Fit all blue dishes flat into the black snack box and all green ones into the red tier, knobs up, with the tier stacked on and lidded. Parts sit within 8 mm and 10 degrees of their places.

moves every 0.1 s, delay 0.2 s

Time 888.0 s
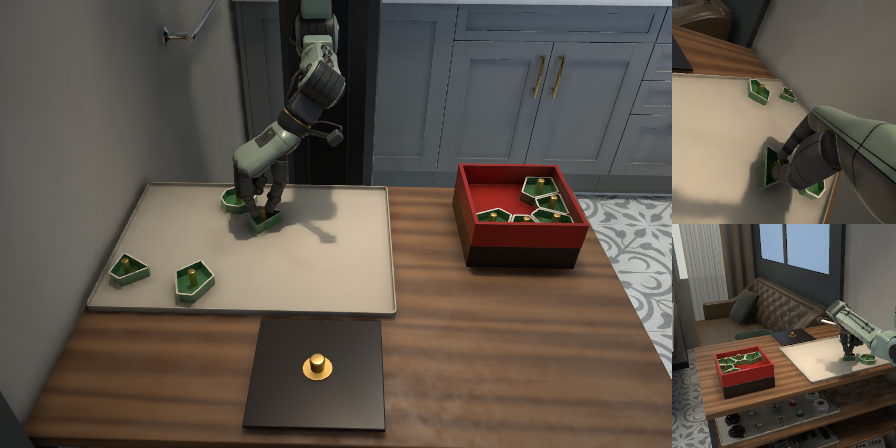C539 R464668471494600497408493460000t520543649i521570650m508553588r487549578e490621574

Rm500500496r500500497
Ri501492498m500500496r500500497
R500498500m500500496r500501497
R500492500m500500496r500501497
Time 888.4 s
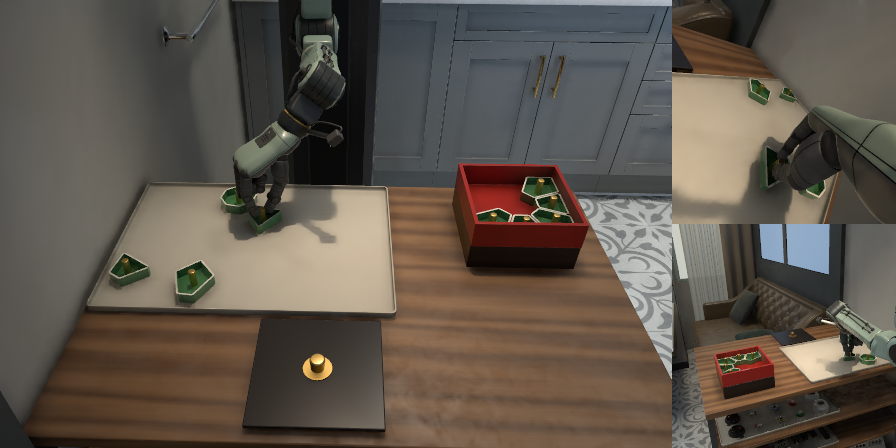C539 R464668471494600497409493460000t520543649i522570650m508553582r487549574e490621574

R502485500
R509481500500496500500m500501497r500501497
R518479501500490500500
R526482502500485500500
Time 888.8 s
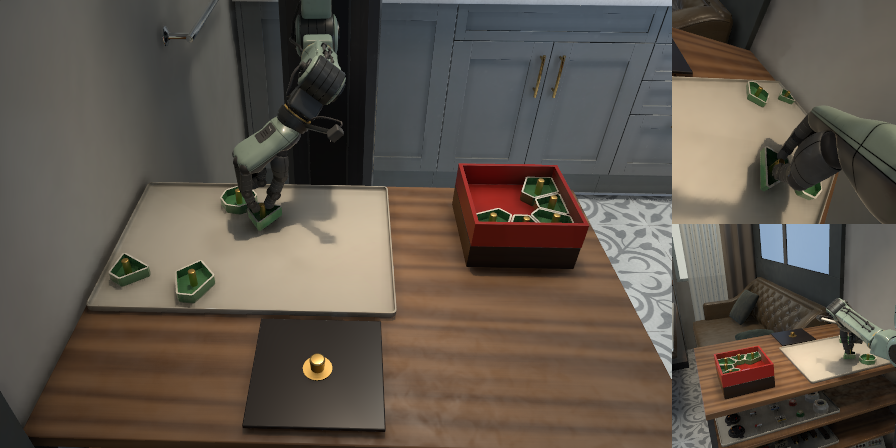C539 R465664471494600497409493460000t520543649i522570650m508553578r487550570e490621574

R531486502500483500500m500500499r500501499
R533489502500482500500
R533491502500481500500
R533493502500481499500
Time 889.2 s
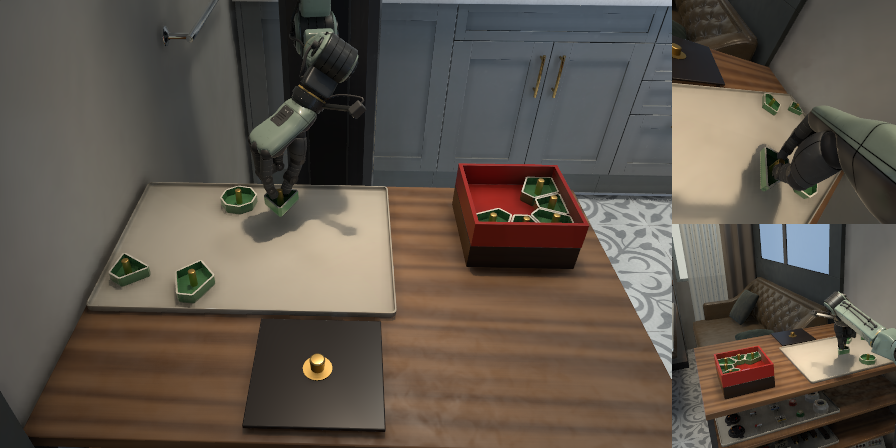C539 R477656472494600496421492440000t520543649i522570650m508554576r487551568e488620579

R534493502500482499500
R534493502500482499500
R534494501500481499500
R533494502501481499500
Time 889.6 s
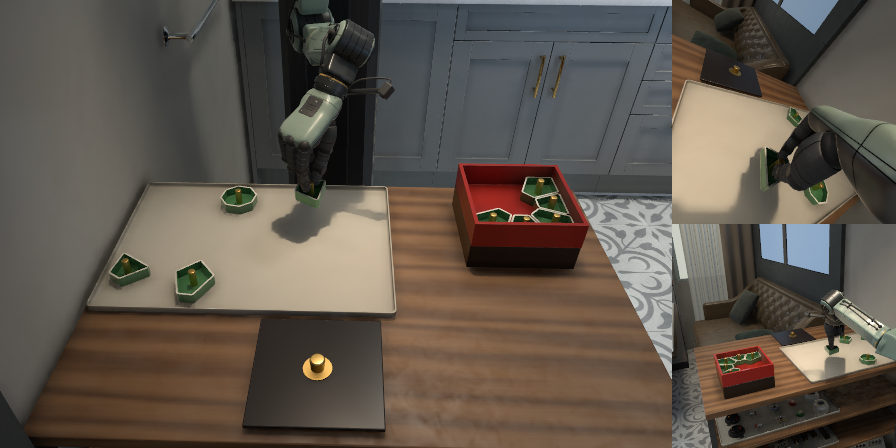C539 R492653473495600494441492420000t519543649i522570650m508554576r487551568e486620583

R533494502501481499500
R534494501500481499500
R534494502500481499500
R534493502500481499500
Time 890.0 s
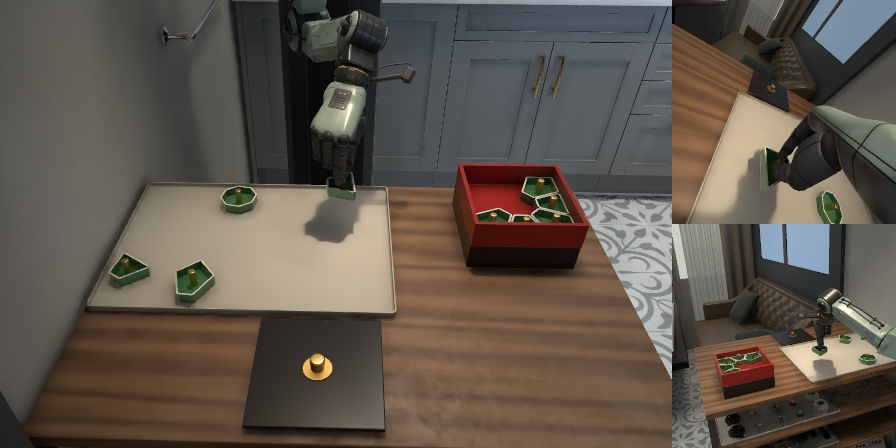C539 R507650473496600494466493406000t519543649i522570650m508554576r487551568e484620583

R534494501500481499500
R534494501500482499500t503508498i501491497
R533493501500482499500
R534493502500481498500
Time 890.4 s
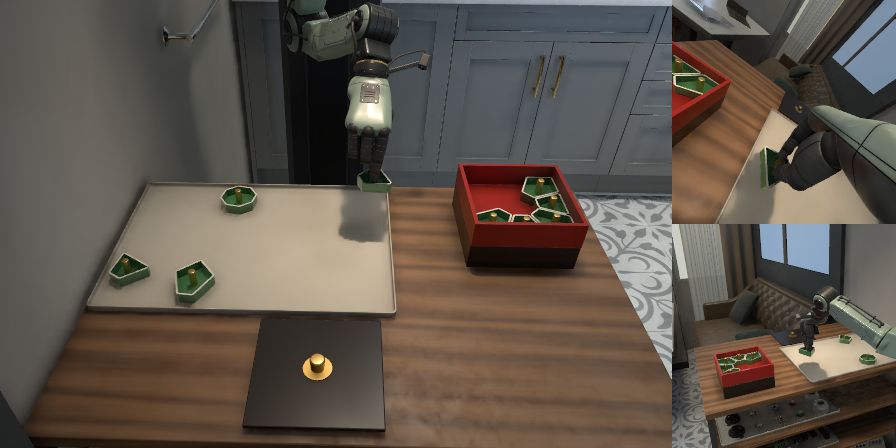C539 R522648474498600493494493400000t519543649i522570650m508554576r487551568e484620581

R534494502501481498500
R533494501501481499500
R533494501500481499500
R534494501500481499500
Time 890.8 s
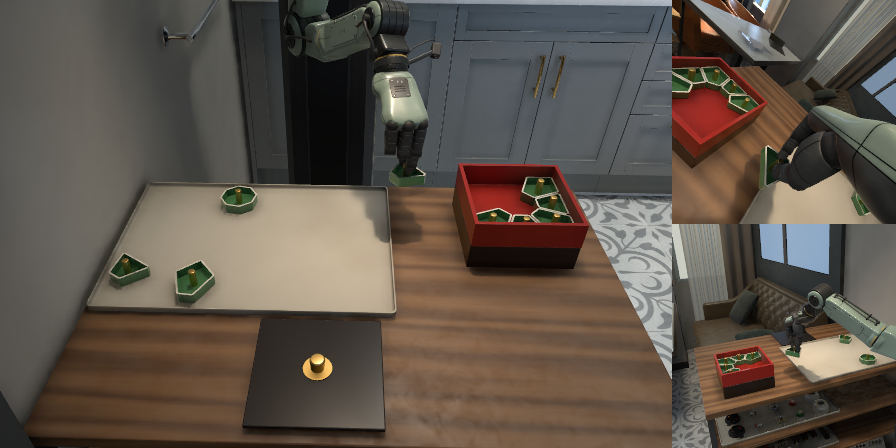C539 R537644475501600493522493403000t521543649i522570650m508554576r487551568e486621576

R534493501500482499500
R533493501501482499500
R534494502501481499500
R534494501500481499500
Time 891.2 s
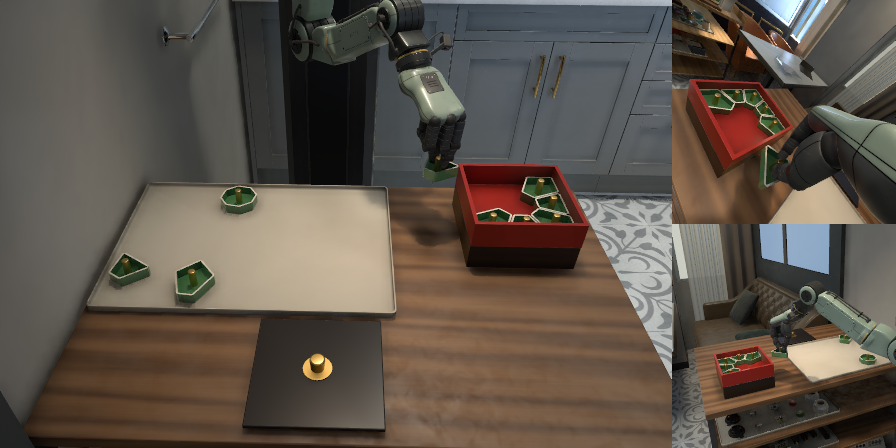C539 R552642476503600494549493413000t521543649i522570650m508554576r487551568e490621569

R533494501500482499500
R534494501501482499500
R534496501501481500500
R531498501500482500500
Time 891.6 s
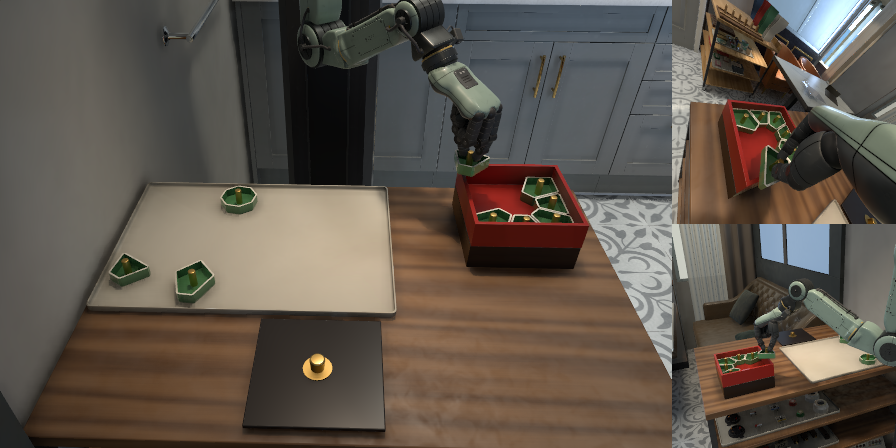C539 R567639476505600495571493430000t521543649i522570650m508554576r487551568e496620560

R529500501500484499500
R525502501501486499500
R519504500500489499500
R512507500500494499500
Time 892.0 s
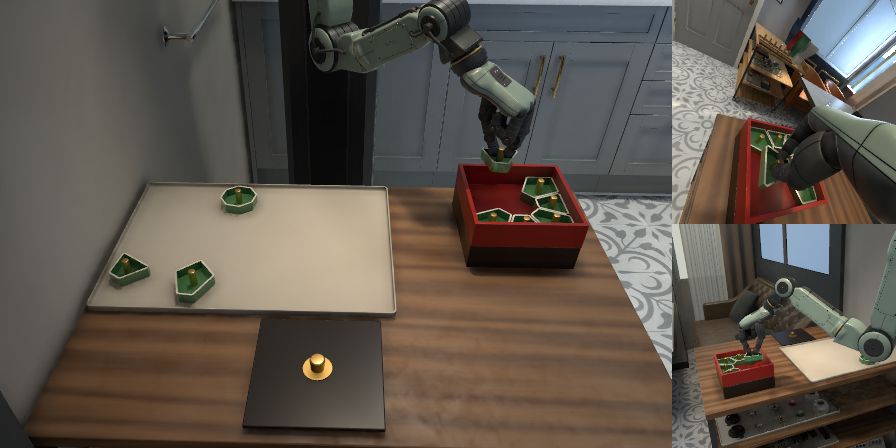C539 R581639477505600497587494451000t521543649i522570650m508554576r487551568e503619551

R505509500500497499500t500509498i501492498
hold
R500501500
R500500500
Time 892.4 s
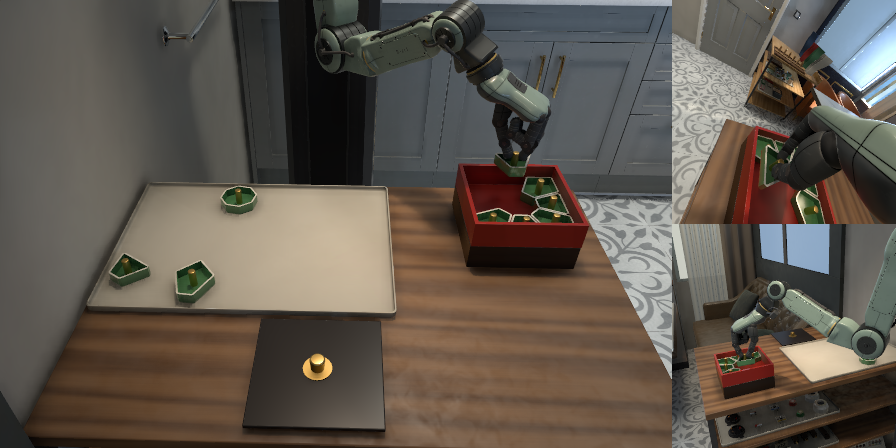C539 R586642477506600497591493460000t520543649i522570650m508554576r487551568e504618550

hold
hold
R499501501500503500500
R498503501500504500500
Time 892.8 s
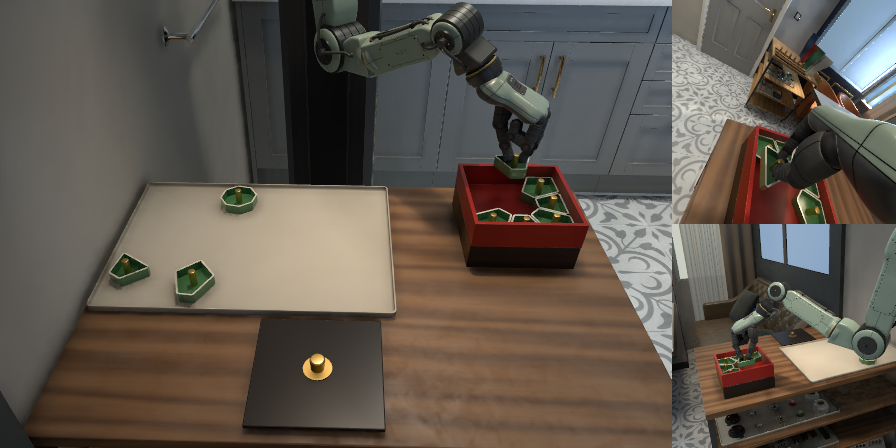C539 R586642477507600497591493460000t520543649i522570651m508554576r487551568e504618550

R499507501500503500500
R500510501
R500512501
R500513502
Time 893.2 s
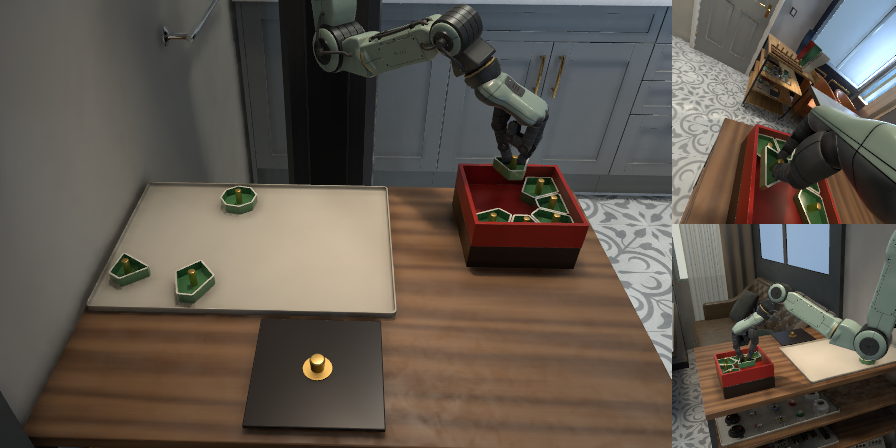C539 R585644478506600497589493455000t520543649i522570651m508554576r487551568e503619552

R500513502
R500512501
R501510501
R502510501
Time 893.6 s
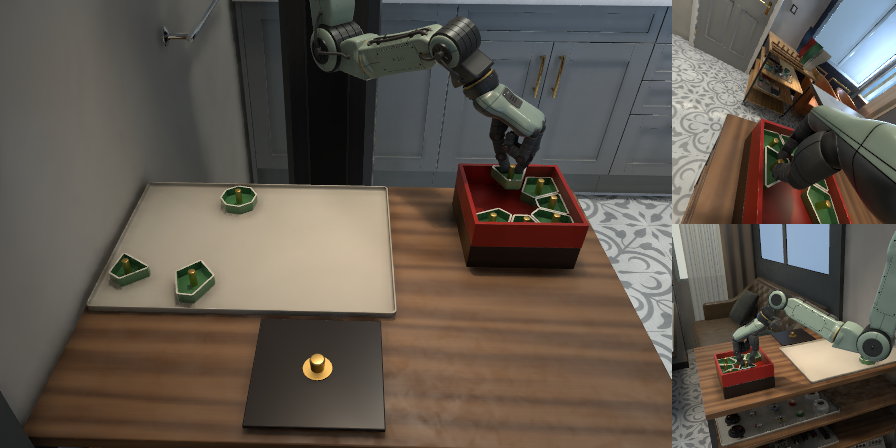C539 R585650478506600497589493455000t520543649i522570651m508554576r487551568e501619554

R502508500
R502506500t502506498i501493498
R501505500t500502499i500498499
R500503500t500499500i500501500
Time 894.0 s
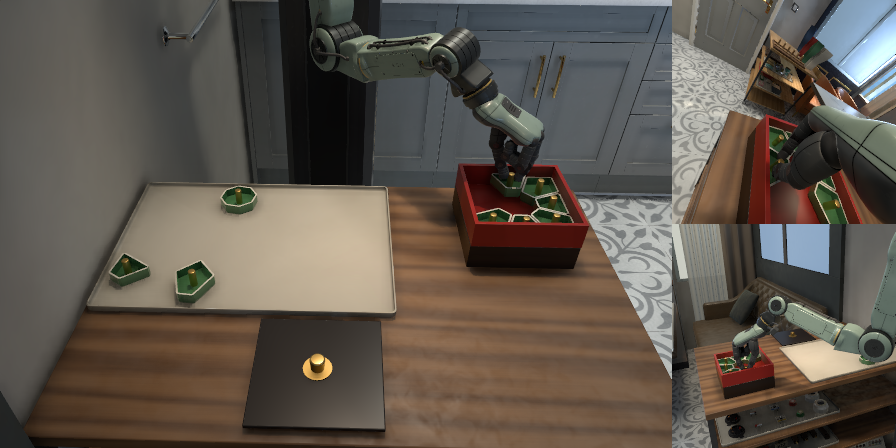C539 R586654478506600497589493455000t520543649i522570651m508554576r487551568e501619555

R500501500
Ri500501500
Rt500499500i500501500
Rt500497500i499503500
Rt500494500i499505500m500499503r500499503
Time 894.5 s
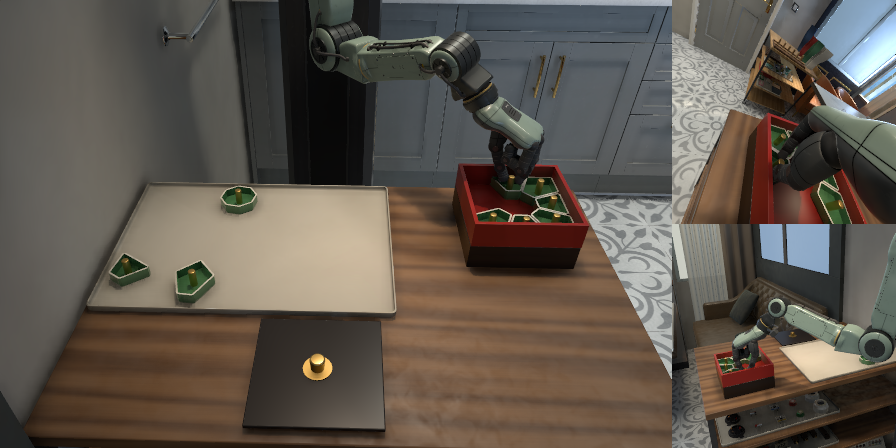C539 R586655478506600497589493455002t520541649i522572651m508554576r487551568e501619555

Rt500496500i499503500m500500505r500498507
Rm500497507r500497508
R499497500m500499508r500499507
R499490500t499500499m500501505r500499505
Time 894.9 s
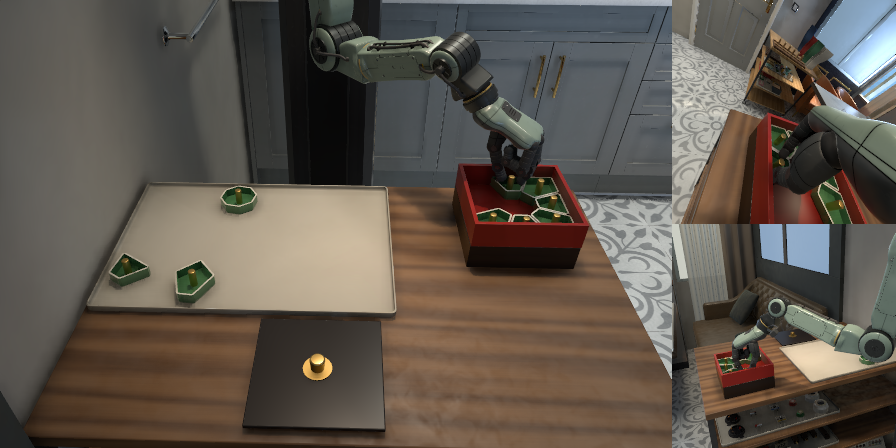C539 R586655478506600497589493455007t520537649i521575650m508552581r487549574e501619555

R498483499500501500500t500500499m499502504r500500503
R492478497501504500500t500498500i500502500m499500503
R484477496501509500500m500500503
R474483494502514499500m500500502
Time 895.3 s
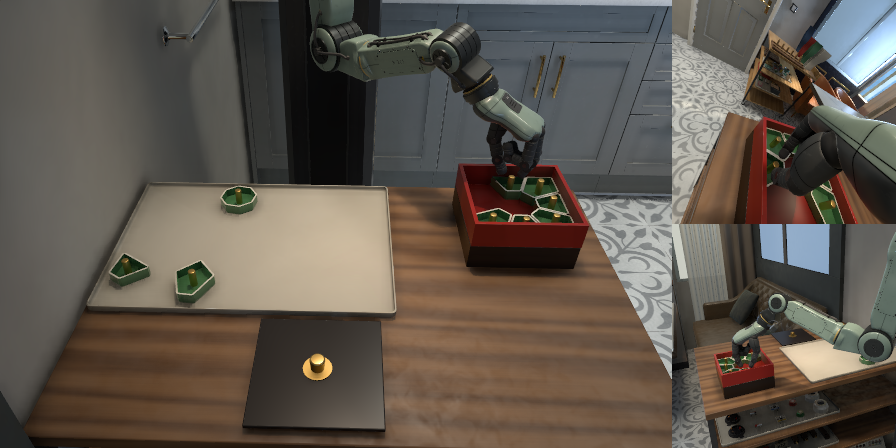C539 R585649478506600497588493453008t520537648i521576651m508553587r487548579e501619554

R467491492502517499500
R465496491502518499500
R465500491502519500500
R465502491501519500500
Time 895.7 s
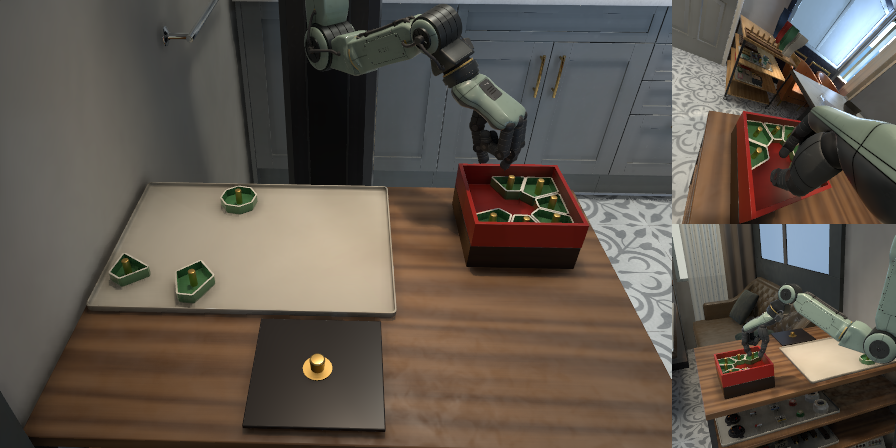C539 R571643475508600498574493433011t520535649i521577651m508553589r487548579e497620559

R465502491501519499500
R465503492501519499500
R464503492501519499500
R464502491500519499500
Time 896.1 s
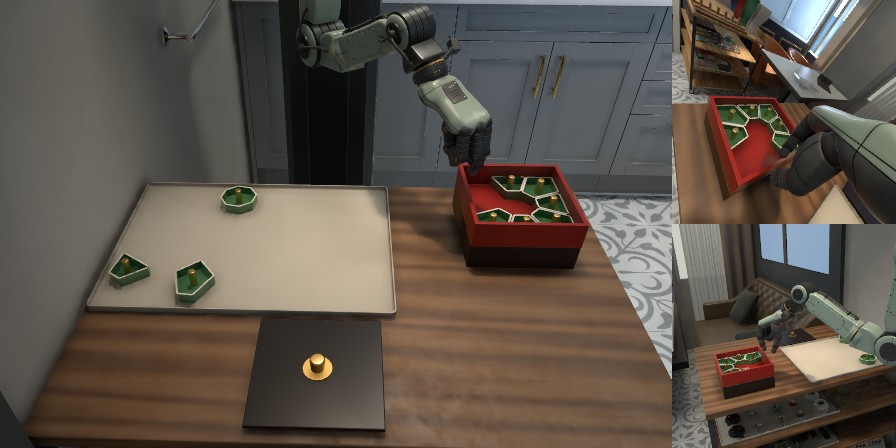C539 R556644471509600498551493414011t520535649i521577651m508553589r487548579e492621565

R465503491500518500500
R466503491501518499500
R465503492501519499500
R465503492500519499500
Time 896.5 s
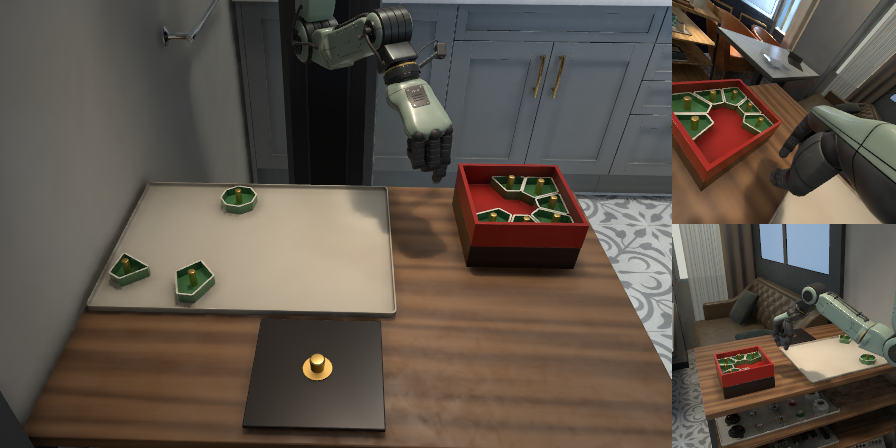C539 R540645467511599496525493403011t520535649i521577651m508553589r487548579e489621571

R465503491500519499500
R465503491500519499500
R465503491500519499500
R465503492499519499500
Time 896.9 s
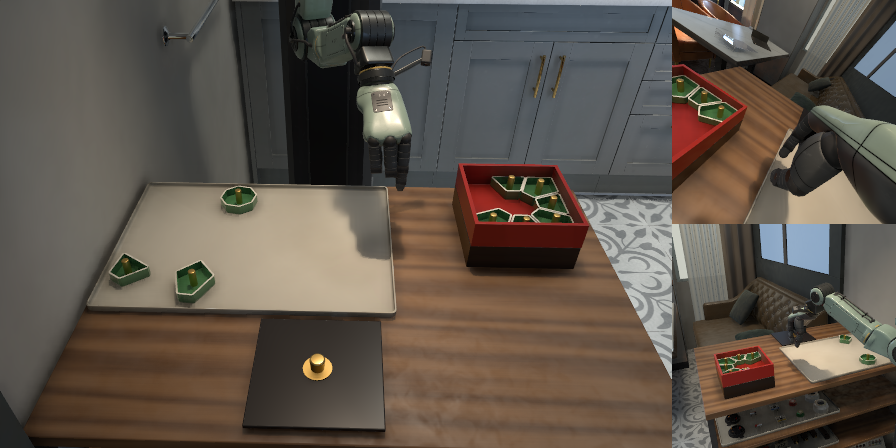C539 R525646463513599493496494400011t520535649i521577651m508553589r487548579e488621574

R465503492499519499500
R465503492500519500500
R465503491500519500500
R466503491499519499500
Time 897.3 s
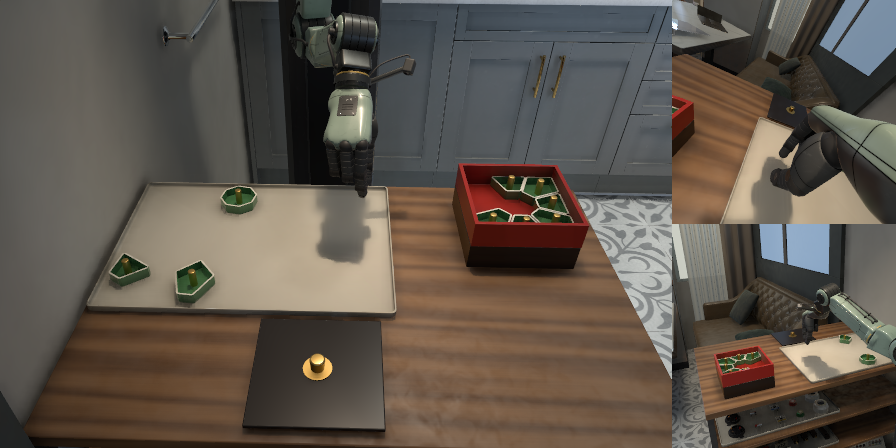C539 R509647459513599489467494406011t520535649i521577651m508553589r487548579e488621575

R470502493499516499500
R483501496499509500500
hold
hold
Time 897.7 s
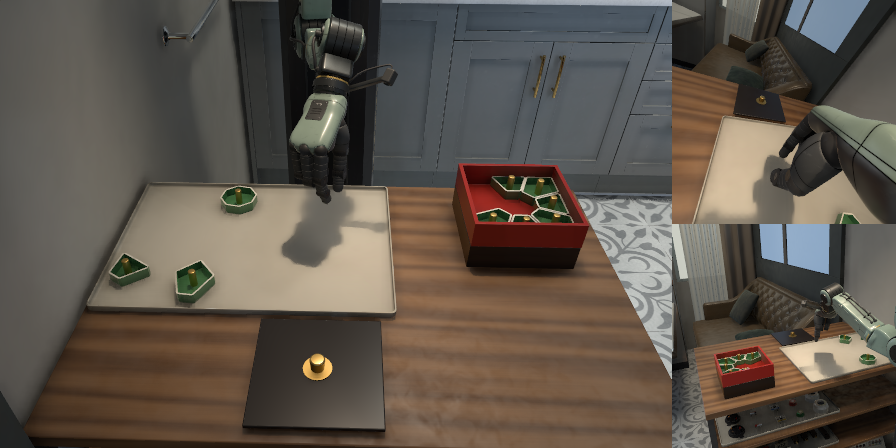C539 R497648456512598485447494415011t520535649i521577651m508553589r487548579e489621573

hold
hold
R485501496500508500500
R470502493499516499500
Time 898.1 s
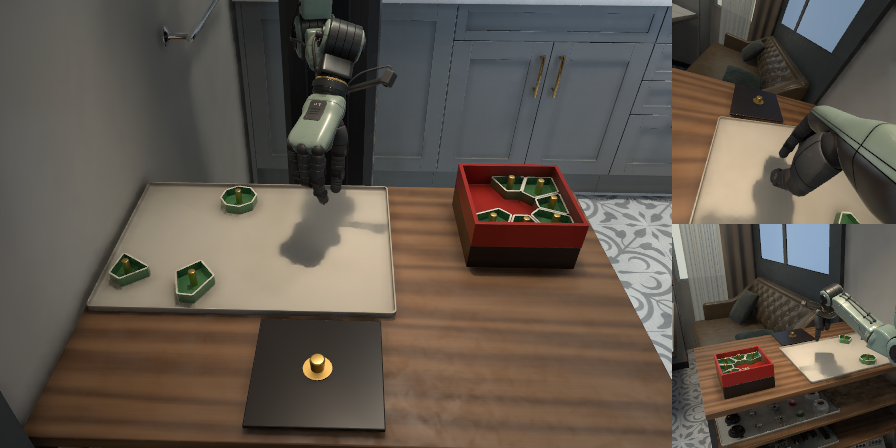C539 R497648456511598485447493416011t520535649i521577651m508553589r487548579e489621573

R465503491499519498500
R465503492499519499500
R465502492499519499500
R465502492498519500500
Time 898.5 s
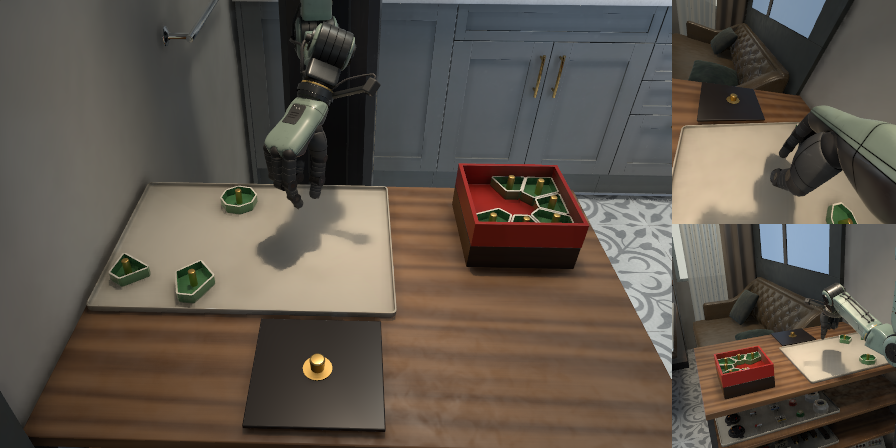C539 R483649452509598481426494433011t520535649i521577651m508553589r487548579e490621569

R465503492498519500500
R466503492499519500500
R466502491499519500500
R465502491498519500500
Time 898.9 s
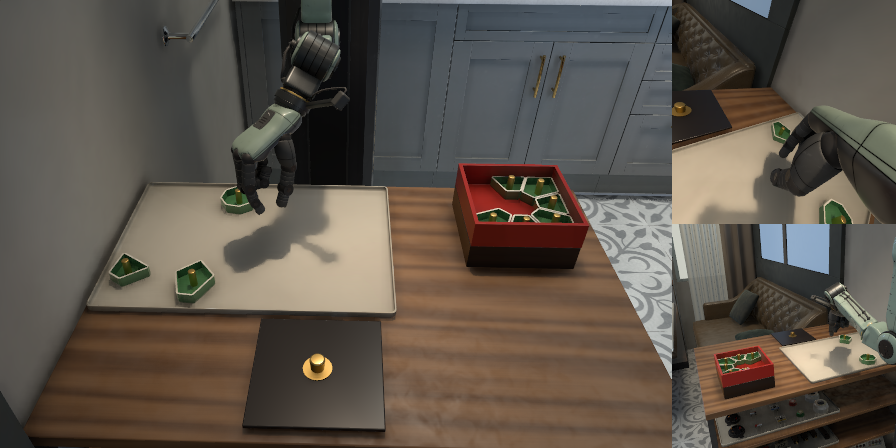C539 R467650449505597477410494456011t520535649i521577651m508553589r487548579e490621562

R465502492498519500500
R466503492498519500500
R466503492498519501500
R466502492499519501500
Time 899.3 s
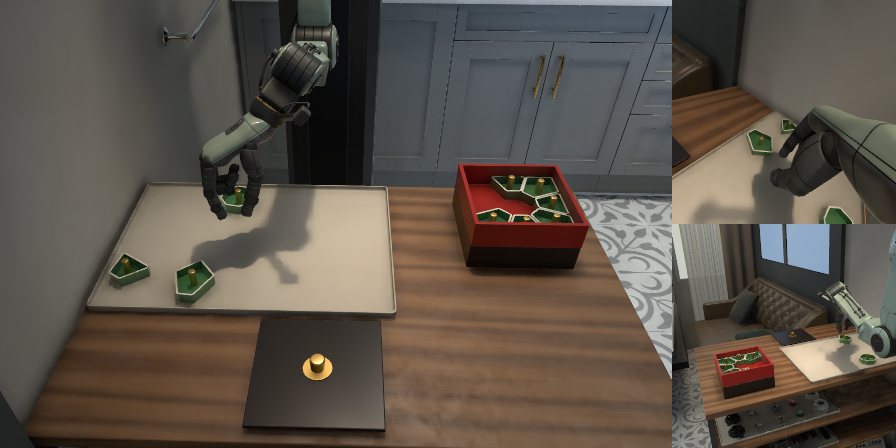C539 R451651445499596473401494484011t520535649i521577651m508553589r487548579e488620552

R467502491499519501500
R467502491498519501500
R467502491498519501500
R466502491498519501500
